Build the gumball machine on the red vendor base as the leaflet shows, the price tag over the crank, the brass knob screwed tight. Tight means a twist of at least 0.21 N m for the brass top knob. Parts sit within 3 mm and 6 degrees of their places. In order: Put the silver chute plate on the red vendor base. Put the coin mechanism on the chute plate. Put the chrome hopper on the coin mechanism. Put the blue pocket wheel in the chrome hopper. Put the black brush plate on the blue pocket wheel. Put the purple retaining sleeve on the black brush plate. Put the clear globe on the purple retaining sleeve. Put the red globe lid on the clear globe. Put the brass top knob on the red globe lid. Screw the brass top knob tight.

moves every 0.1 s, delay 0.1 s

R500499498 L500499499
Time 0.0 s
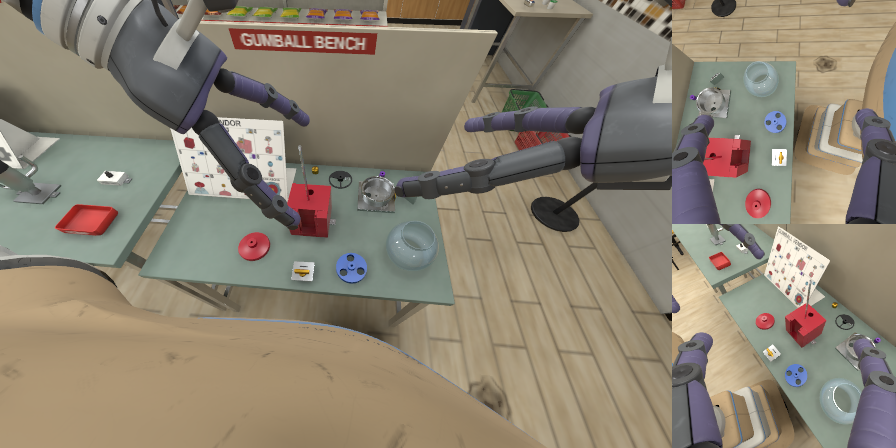C558 R531539296437558552567508573126t500426646i500574647e627510250 L490544298564577505499507400126t500575646i500426647e388488283 E518558

L500499499500499500500
L500499500497496500500
L500499503494492500500
L500499507489486500500e502503509
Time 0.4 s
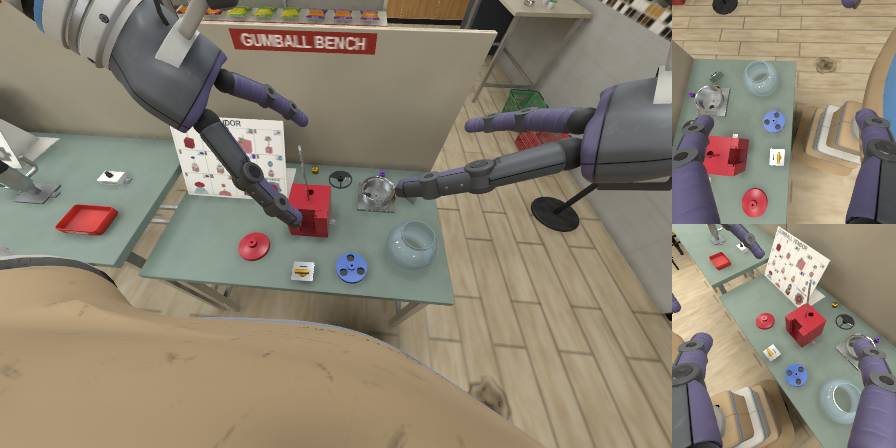C558 R531539296437558552567508573126t500426646i500574647e627510250 L490544299564577505503504400126t500575646i500426647e388488283 E518558

L500500511485480499500e503506513
L500501514481475499500e503506514
L499501516478471499500e504507514
L499502518474466499500e504508516
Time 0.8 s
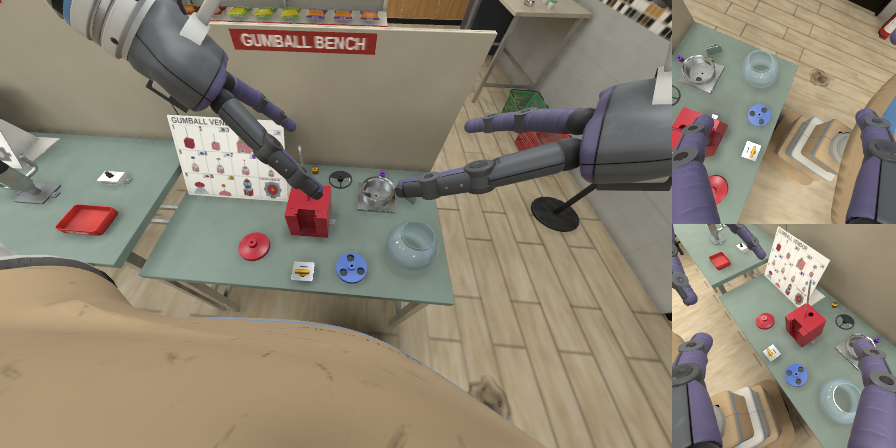C558 R531539296437558552567508573126t500426646i500574647e627510250 L490545304563578506534479408126t500575646i500426647e389490288 E518558

L498503520471461499500e504510517
L497505521469458499500e504511518
L495507521468456499500e504513518
L493509521466454499500e504514518
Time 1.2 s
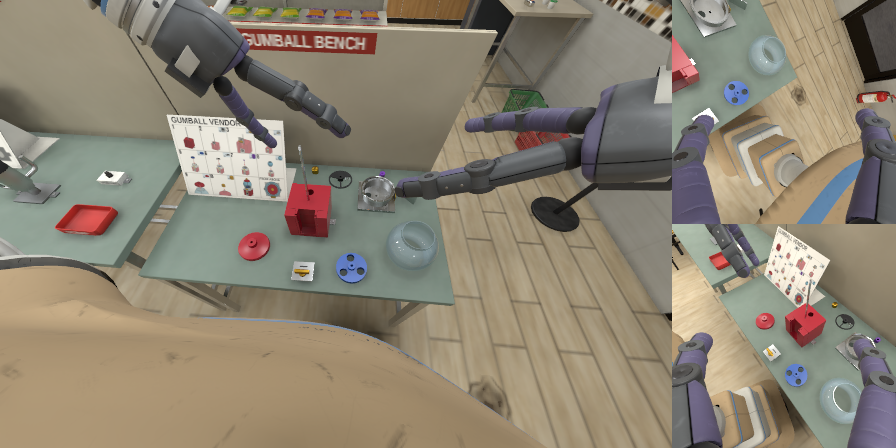C558 R531539296437558552567508573126t500426646i500574647e627510250 L489547313560579507574447458126t500575646i500426647e391494294 E518558

L492511521465452499500e504515517
L491512520466452499500e504515515
L490512518467453500500e504516515
L489513516468455501500e504516514
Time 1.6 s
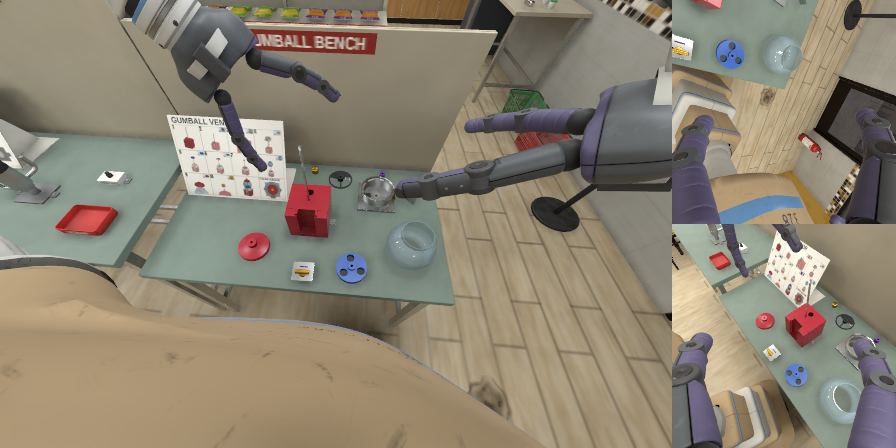C558 R531539296437558551567508573126t500426646i500574647e627510250 L485552323557582506573446542126t500575646i500426647e392501301 E518558

L489514514470457501500e504515512
L489513511474462502500e503513510
L490511508477466502500e503512509
L491510506480470502500e502511508
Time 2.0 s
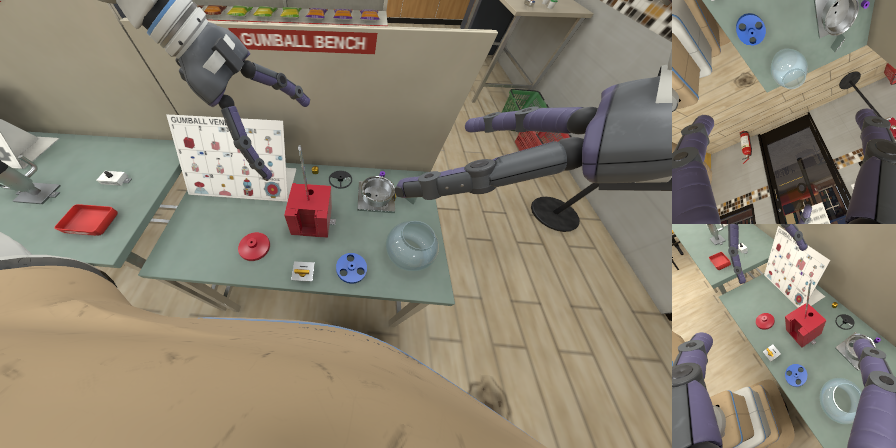C558 R531539296437558552567508573126t500426646i500574647e627509249 L480558329553585503530478593126t500575646i500426647e392507306 E518558

L493508504485477502500e502508506
L494506502489483502500
L496504501493489501500
hold
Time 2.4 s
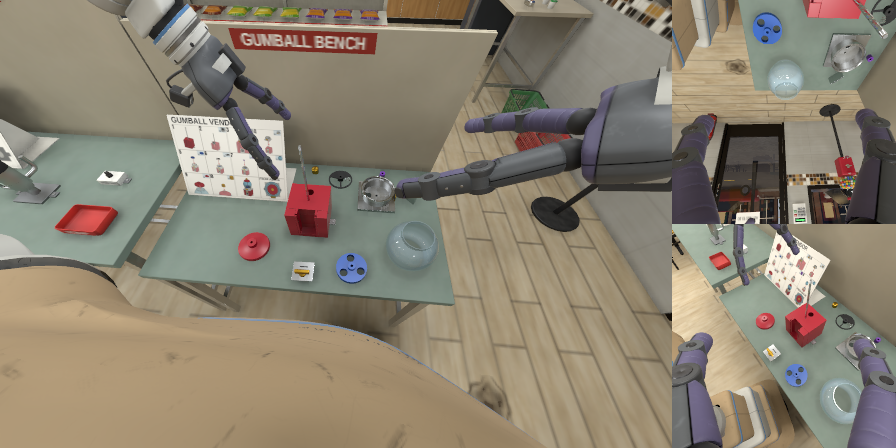C558 R531539296437558551567508573126t500426646i500574647e627510249 L477562331550587501500499600126t500575646i500426647e393511308 E518558

hold
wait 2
L501498498
L501497497
hold
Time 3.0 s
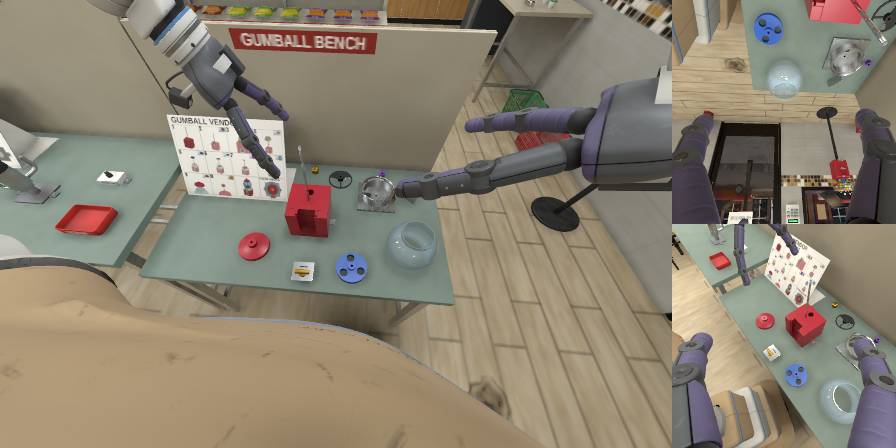C558 R531539296437558551567508573126t500426646i500574647e627510249 L477562331550587501498500600126t500575646i500426647e393512308 E518558

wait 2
R501499499
R503500500497503502500
R506502502492508504500
R511505504487513506500
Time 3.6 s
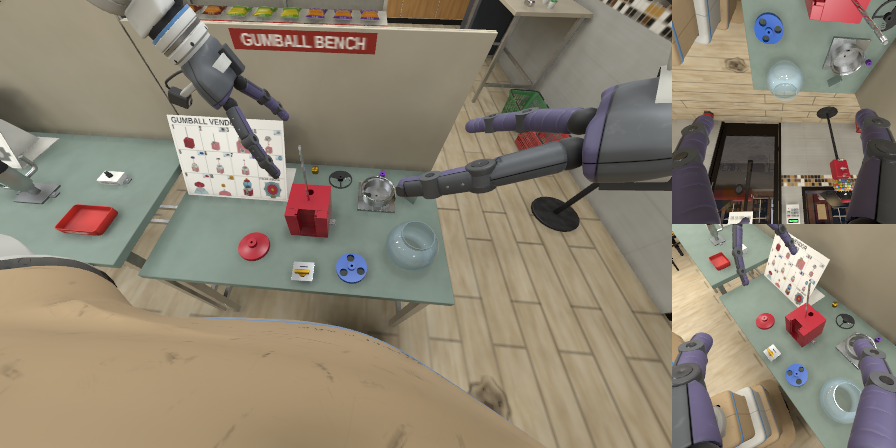C558 R531539296437558552568510572126t500426646i500574647e627510249 L477562331550587501498500600126t500575646i500426647e393511308 E518558

R516507506481518509500e504500495 L500499498
R521509507477523512500e505500492
R526511507473529515500e505501491
R529513507470534516500e505501491
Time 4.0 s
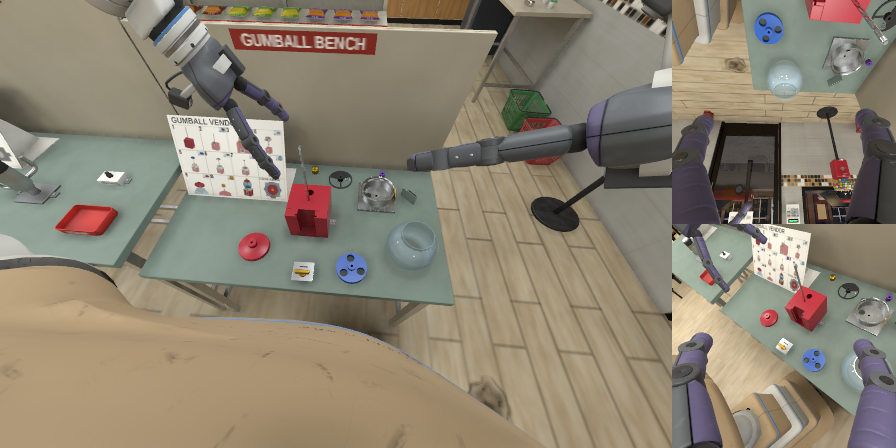C558 R538543299442564551581536547126t500426646i500574647e628510247 L477562331550587501498500600126t500575646i500426647e393512308 E518558

R531514506468538518500e505501491
R533514504467541519500e505501490
R534514502466543520500e505501490
R536515501465547521500e505502490
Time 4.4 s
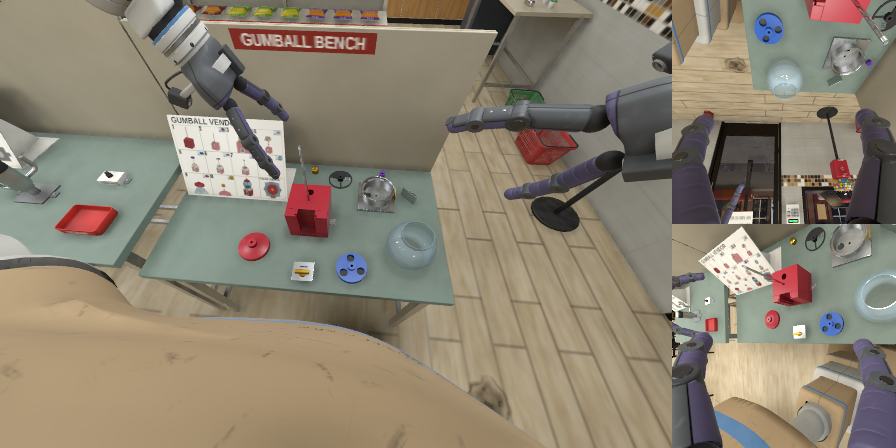C558 R551549302451573547574564477126t500426646i500574647e631511243 L477562331550587501498500600126t500575646i500426647e392512308 E518558

R534514498468546520500e504501490
R532513496469546519500e505502490
R530512495470545518500e504501491
R527511494473541516500e503501492
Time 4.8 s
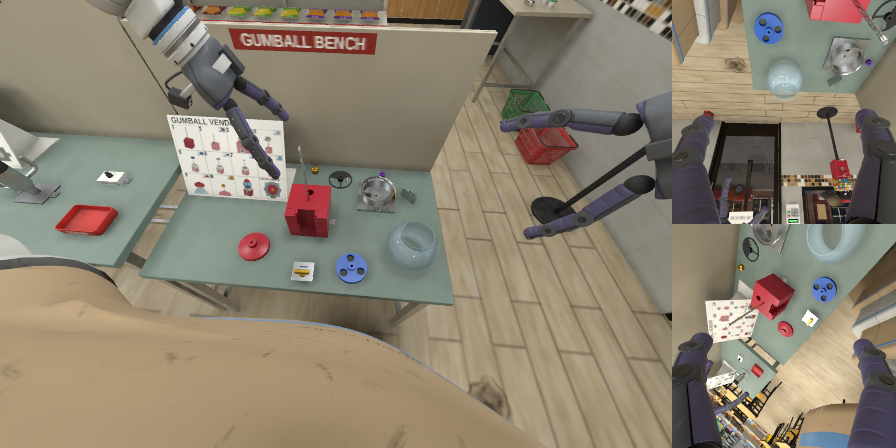C558 R566556302457581540515550415126t500426646i500574647e634512237 L477562331550587501498500600126t500575646i500426647e392512308 E518558

R523509493476537514500e503502494
R519508493480531511500e502502496
R515506494484525509500e501500496
R510504495488519506500
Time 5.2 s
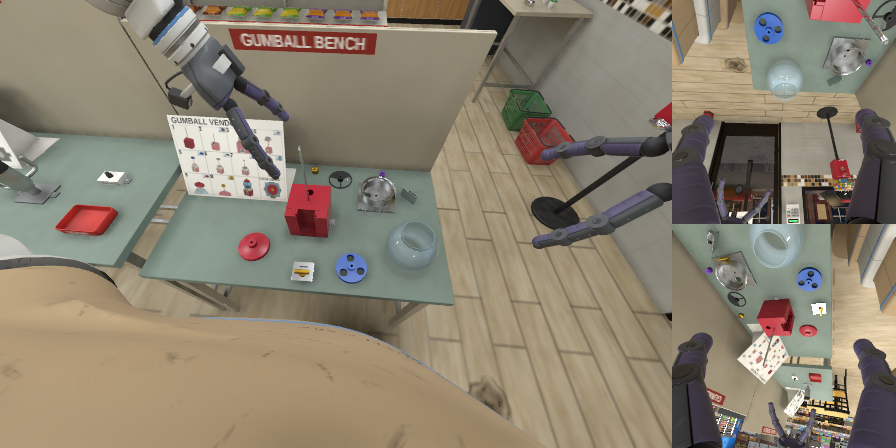C558 R576561300460586532458514410126t500426646i500574647e635513233 L477562331550587501498500600126t500575646i500426647e392512308 E518558

R506502496493512504500
R502500497497505502500
hold
hold
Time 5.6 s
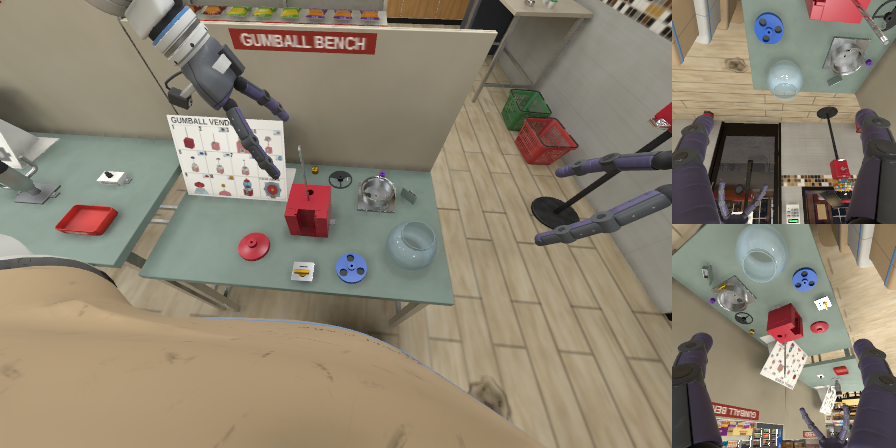C558 R580563298459586530440499420126t500426646i500574647e636513232 L477562331550587501498500600126t500575646i500426647e392512308 E518558

hold
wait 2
R499498498
hold
hold
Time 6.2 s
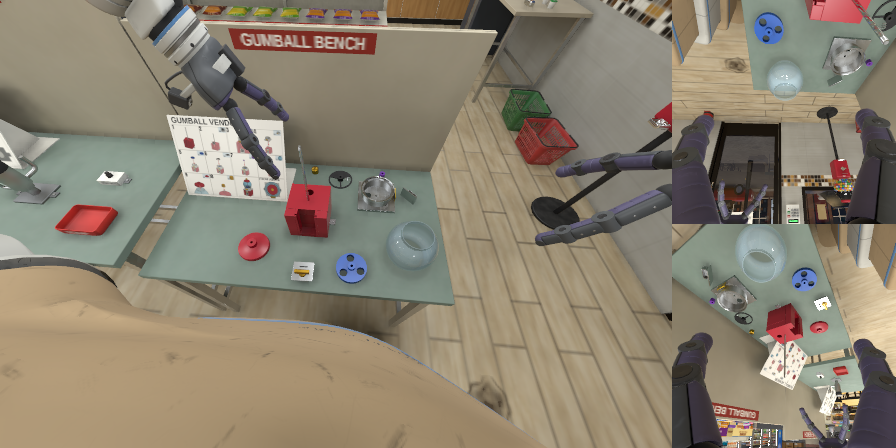C558 R579562298459586530440500420126t500426646i500574647e636513232 L477562331550587501498500600126t500575646i500426647e392512308 E518558

hold
B501500503
B502499510
B504497520
B506496530
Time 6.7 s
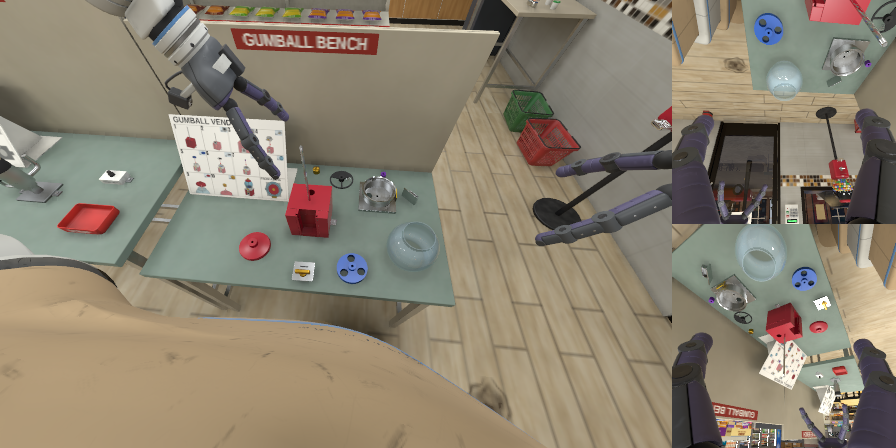C558 R580562298459586530440500420126t500426646i500574647e636513232 L477562331550587501498500600126t500575646i500426647e392512308 E518558

B508495539
B510494548
B511493555
B513492562
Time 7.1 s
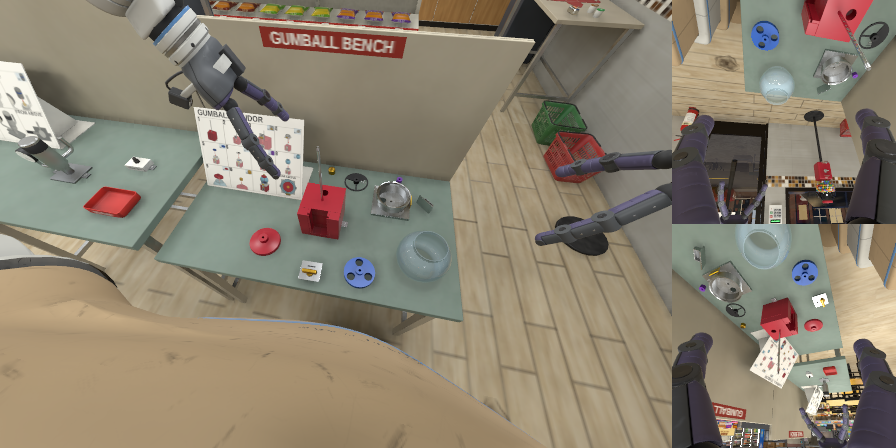C558 R580562299459586530440500420126t500426646i500574647e636513232 L477562331550587501498500600126t500575646i500426647e392512309 E518558

B514492568
B515491574
B516490578
B517490579
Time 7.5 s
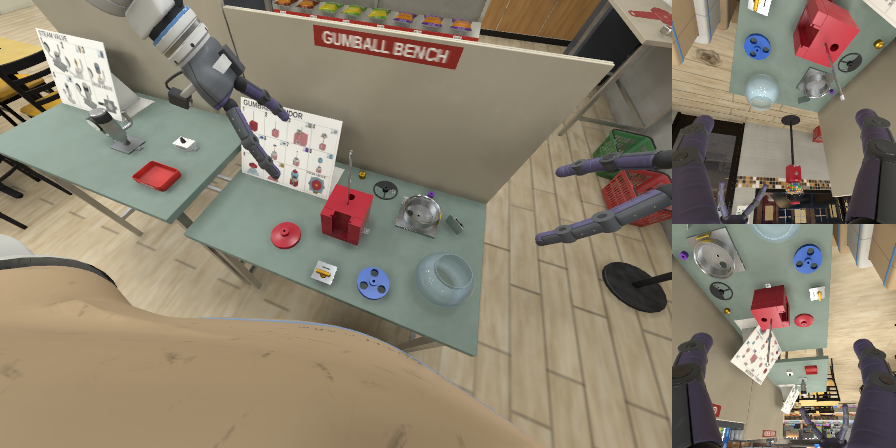C558 R580562298459586530441500420126t500426646i500574647e636513232 L477562331550587501498500600126t500575646i500426647e392512308 E518558

B518490583
B518490583
B517490582
B516491579
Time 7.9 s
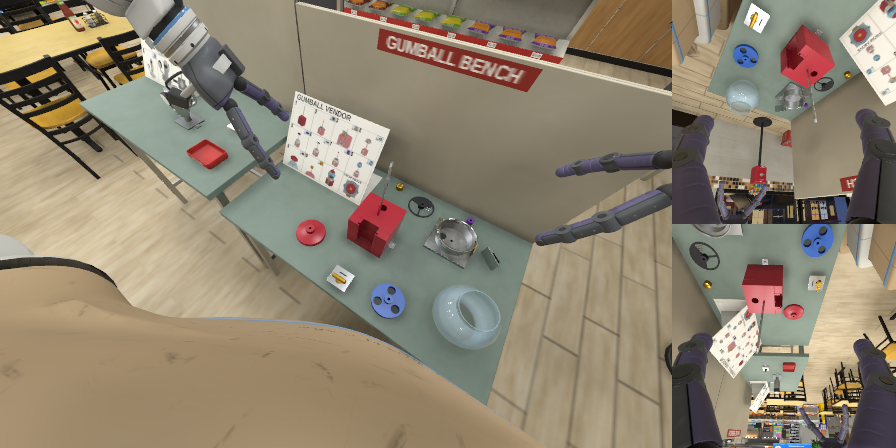C558 R579562298459586530441500420126t500426646i500574647e636513232 L477562331550587501498500600126t500575646i500426647e392512308 E518558

B516491576
R499498498 B515491572
B514492565
B513493560
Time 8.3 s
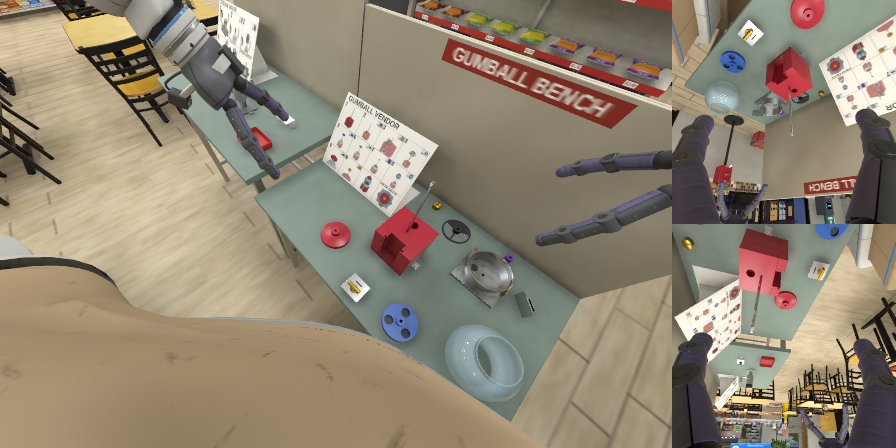C558 R580562298459587530441500420126t500426646i500574647e636513232 L477562331550587501498500600126t500575646i500426647e392512308 E518558

B511494553
B509495543
B507495535
B505496526
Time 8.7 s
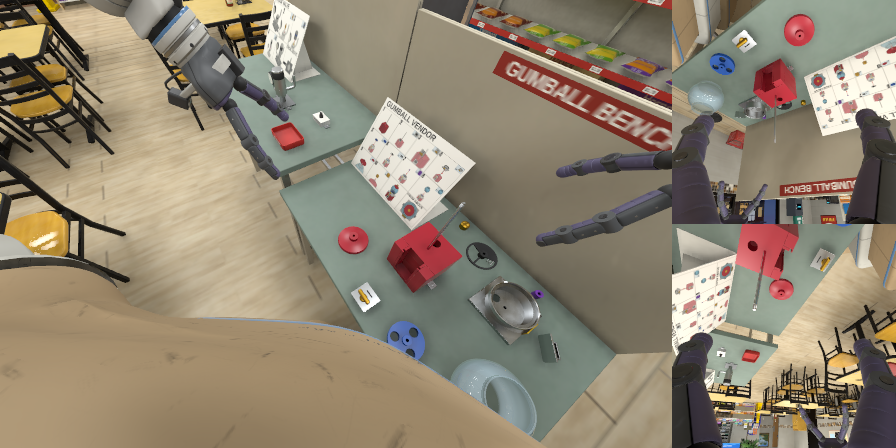C558 R580562298459587530441500420126t500426646i500574647e636513232 L477562331550587501498500600126t500575646i500426647e392512308 E518558

B503498517
hold
hold
hold
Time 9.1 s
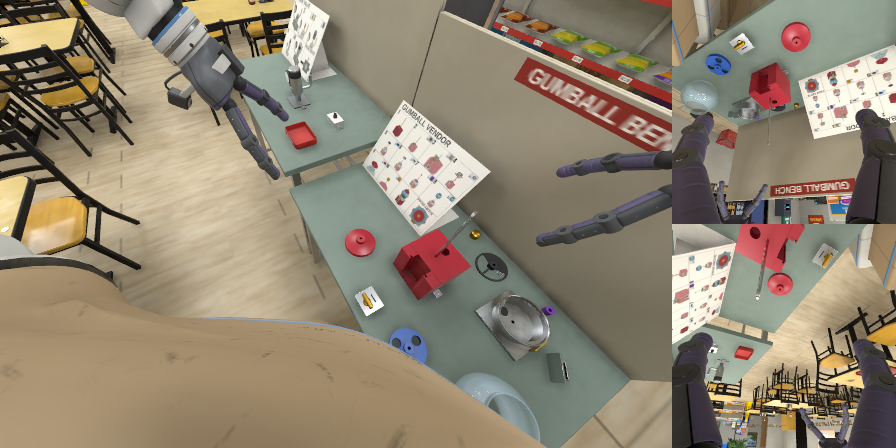C558 R580562298459586530441500420126t500426646i500574647e636513232 L477562331550587501498500600126t500575646i500426647e392512308 E518558

hold
hold
R500501499e500506504 L500501499e502506504
R499507499e501519508 L500507499e504520508
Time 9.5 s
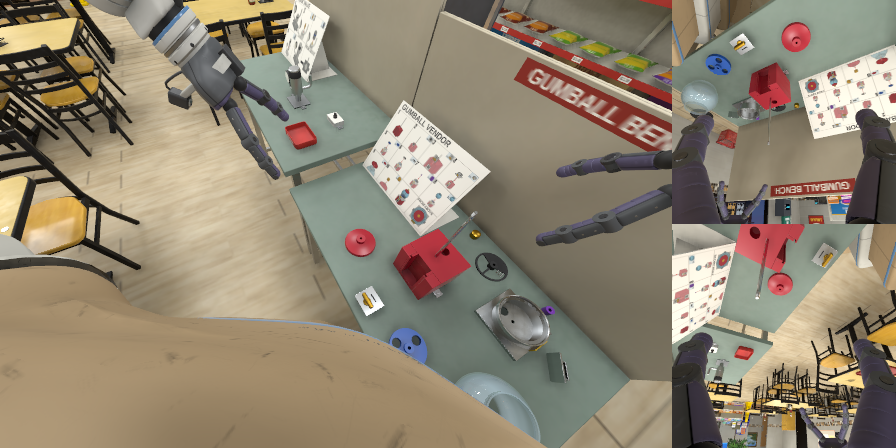C558 R580562298459586530440500420126t500426646i500574647e636513232 L477562331550587501498500600126t500575646i500426647e392512308 E518558

R499516499e501532511 L499516499e505533510
R499523499e501538512 L499523499e506539511
R500526499e501538511 L500526499e506539510
R500524498e500533508 L500524498e506535508
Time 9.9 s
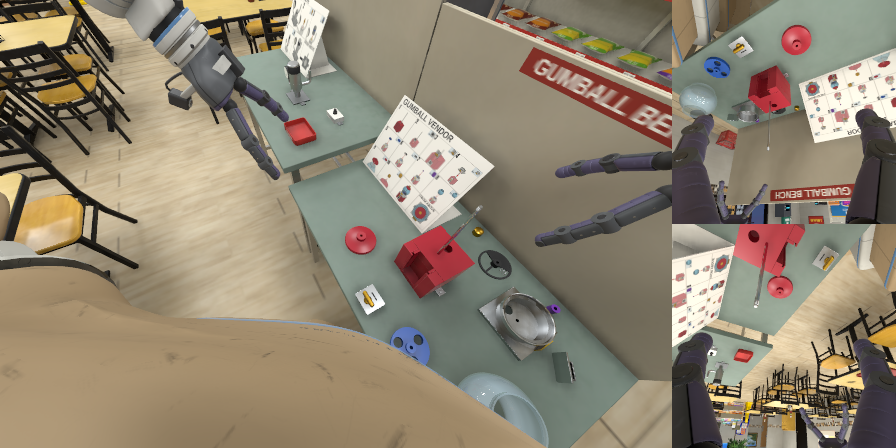C558 R580563298459586530440500420126t500426646i500574647e637519235 L477563331550587501498500600126t500575646i500426647e394518312 E518558

R500522498e500527505 L499522498e505530506
R499516498e499519503 L499516498e503522503
R499510498e498515503 L500510498e504515502
hold
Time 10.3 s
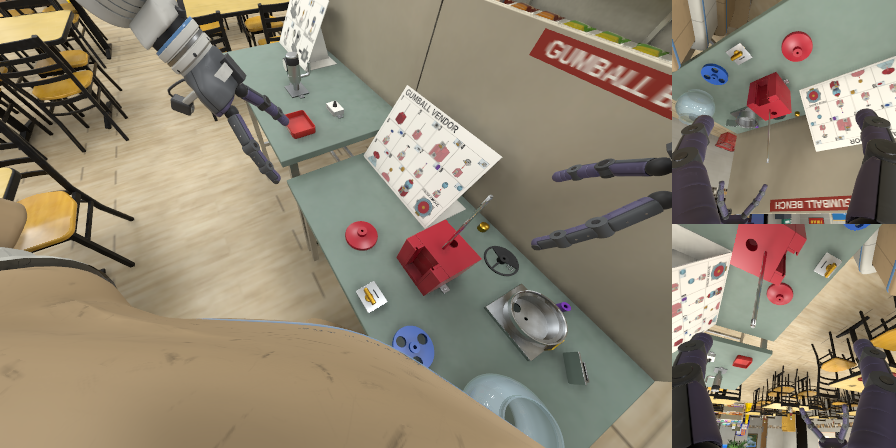C558 R579564298459586530440500420126t500426646i500574647e637522237 L477564330550586501498500600126t500575646i500426647e395522313 E518558

hold
hold
hold
hold
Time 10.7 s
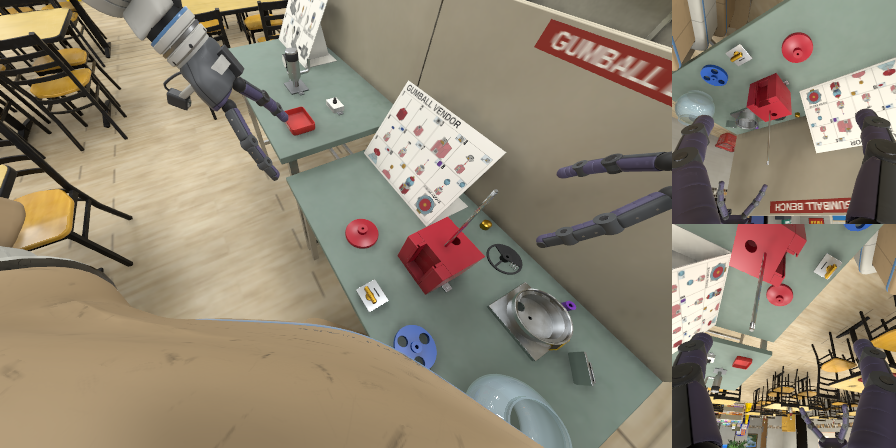C558 R579562298459586530440500420126t500426646i500574647e636521237 L477562330550587501498500600126t500575646i500426647e395521313 E518558

E496500
E480498
E451496
E417494
E387492
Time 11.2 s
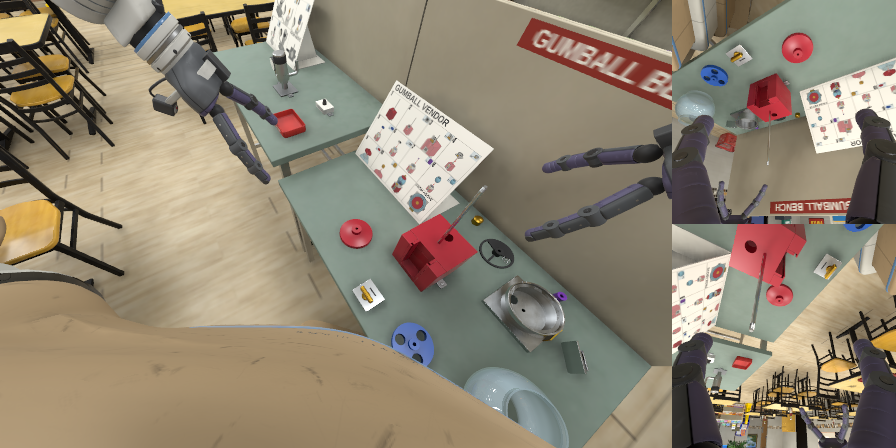C558 R574563303457586527447500415126t500426646i500574647e636521247 L470563328550587505490500600126t500575646i500426647e389521305 E514557

E365490
E357490
E361490
R500499499 E378491
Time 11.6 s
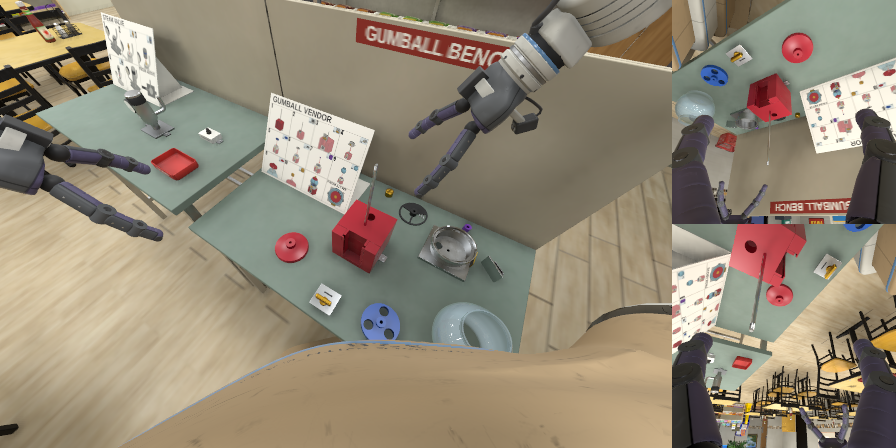C556 R529563329450586502496500400126t500426646i500574647e610522311 L426563298541587529442500581126t500575646i500426647e368522238 E484555

E406493
E442496
hold
hold
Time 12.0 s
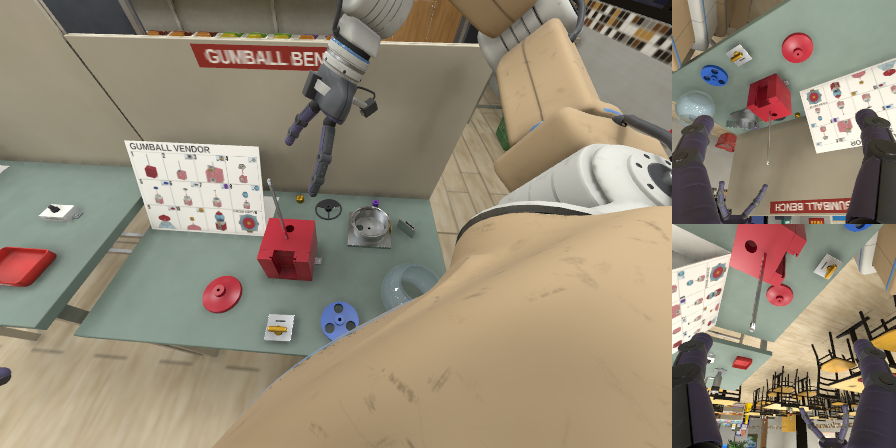C554 R484564331454586480540500408126t500426646i500574647e565523350 L404564258524587544412500548126t500575646i500426647e378522178 E458553

hold
hold
hold
hold
R509506503500499500500t500504500i500496500e508501498
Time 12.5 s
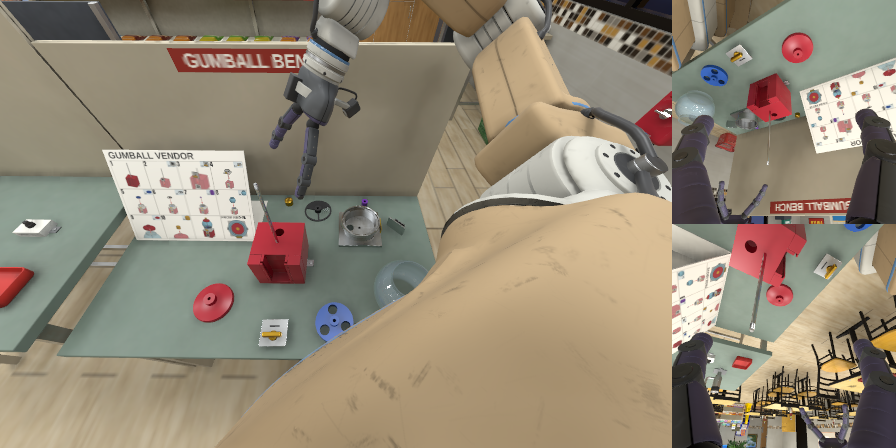C553 R480564330455586478544500410126t500426646i500574647e560523352 L403564254522587545410500544126t500575646i500426647e381522174 E456553

R518514508501498499500t500512500i500488500e521502497
R528522513501497499500t500512500e529504494
R534528517502497499500t500510500i500489500e534507492
R537531519502497499500t500507500i500490500e534509490
